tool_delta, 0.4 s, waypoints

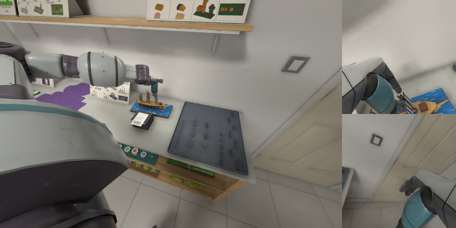R 557 145 94, 0 100 0, 74 0 68, 119, tips 21 -14 152, 30 130 154, 6 130 155. L -114 468 706, 4 99 13, -6 13 -99, 9, tips 21 -37 154, 23 -79 156, 9 -54 88. Base. Head 48 44. Camera 641, 0 69 72, 100 0 0

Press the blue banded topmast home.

L500499495500500500499t500499500i500500499m500500504 B500500500
